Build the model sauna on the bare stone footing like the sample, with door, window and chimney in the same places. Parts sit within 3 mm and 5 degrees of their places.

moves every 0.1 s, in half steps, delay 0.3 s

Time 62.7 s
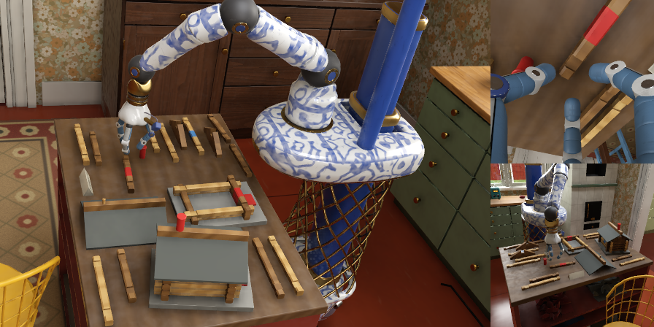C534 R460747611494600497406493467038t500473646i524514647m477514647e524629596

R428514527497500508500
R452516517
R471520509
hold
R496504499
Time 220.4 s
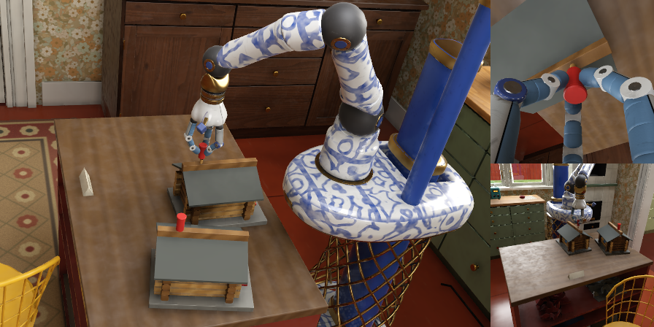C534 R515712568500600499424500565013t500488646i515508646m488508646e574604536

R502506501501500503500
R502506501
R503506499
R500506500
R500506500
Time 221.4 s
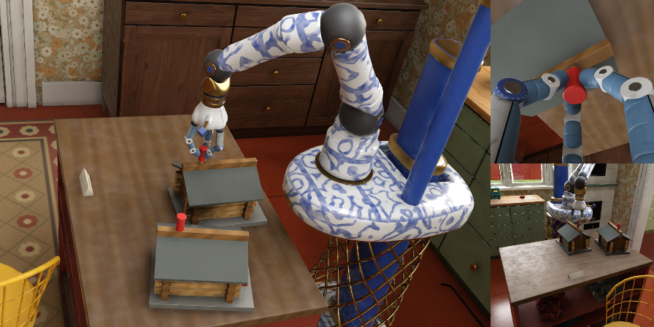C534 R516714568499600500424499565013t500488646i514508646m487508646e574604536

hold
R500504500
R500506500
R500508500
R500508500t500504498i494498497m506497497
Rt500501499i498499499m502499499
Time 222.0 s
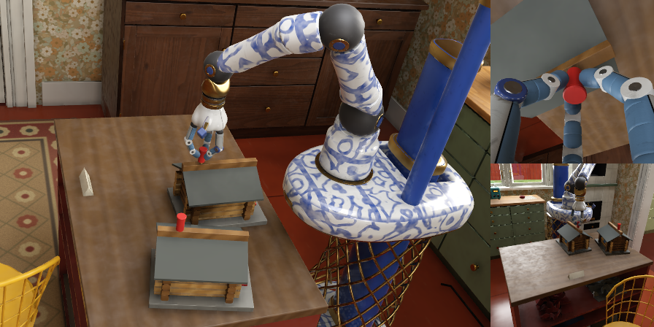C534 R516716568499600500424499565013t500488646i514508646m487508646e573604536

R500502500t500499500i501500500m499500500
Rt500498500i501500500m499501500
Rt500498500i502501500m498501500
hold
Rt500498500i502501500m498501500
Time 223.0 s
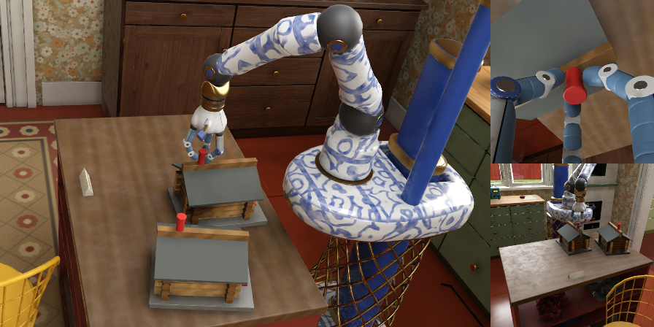C534 R516717568499600500424499565026t500480646i519511646m482511646e572605536

R500498500
R500488500
R500476500t500496500i503502500m497502500
R500468500t500490500i508504500m492504500
R498466499498498499500t500487500i511506500m489506500
R486464491500490500500
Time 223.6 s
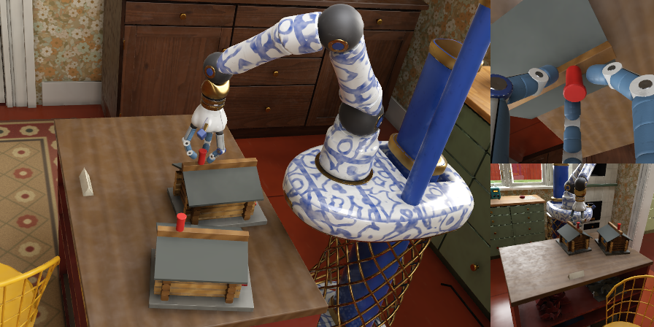C534 R516715568499600500424499565032t500476646i521512646m479512646e573605536

R472464477500478500500e504500495
R449466458501462498500
R431470443501450498500
R422474438501444498500
R425480441500444500500
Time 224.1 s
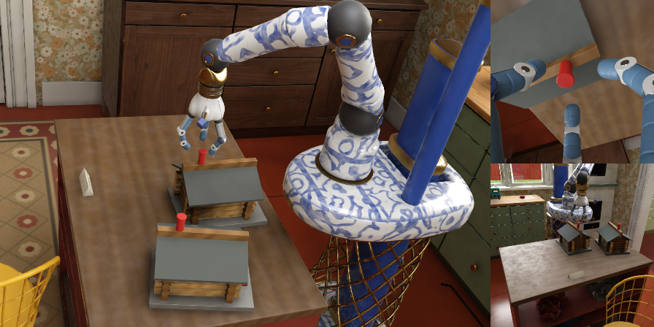C534 R512706564499600500417500556058t500463646i532518646m468518646e577602537

R435488449500452500500
R445492457500460500500
R459496466498470499500
R472498477497480501500e483518494
R485500488499490502500e493510495
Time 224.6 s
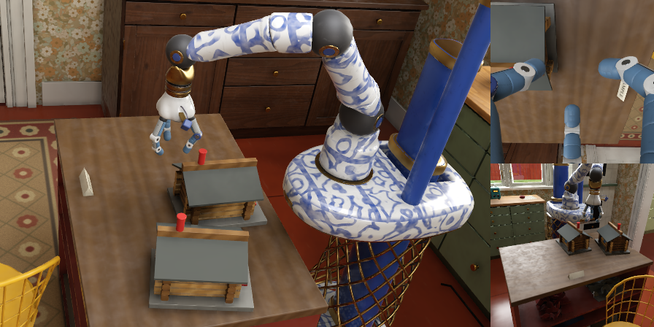C534 R494701550501600501401501513058t500463646i532518646m468519646e568608535

R495500496e499502497
Re500498500
hold
hold
hold
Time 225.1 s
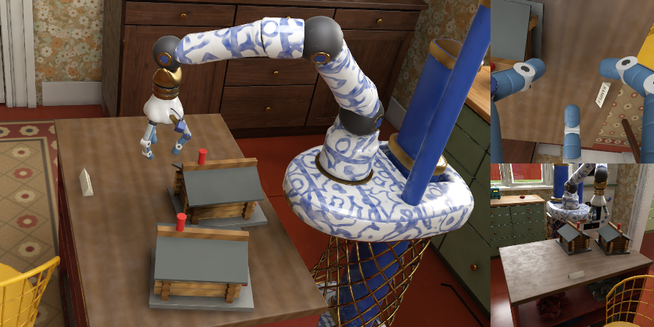C534 R489701546501600500400501501058t500463646i532518646m468519646e564612534

hold
hold
hold
hold
hold
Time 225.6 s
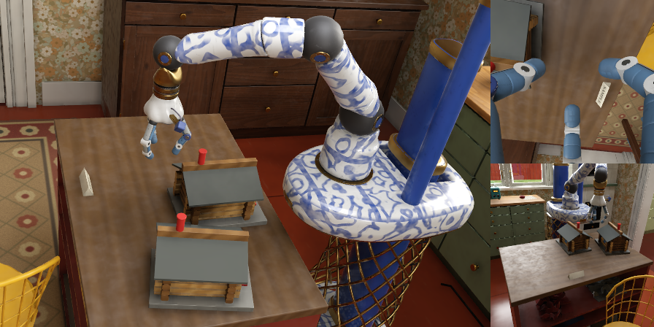C534 R489701546501600500400501501058t500463646i532518646m468519646e564612534

hold
hold
hold
hold
hold
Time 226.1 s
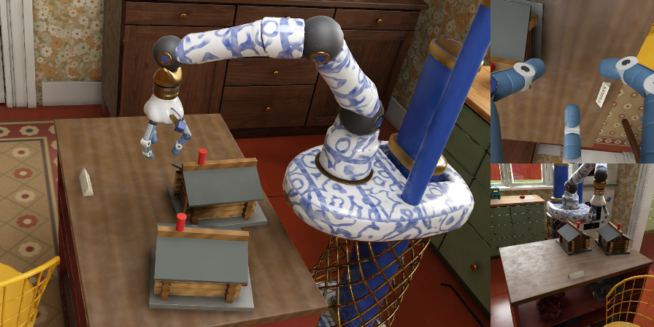C534 R489701546501600500400501501058t500463646i532518646m468519646e564612534

done
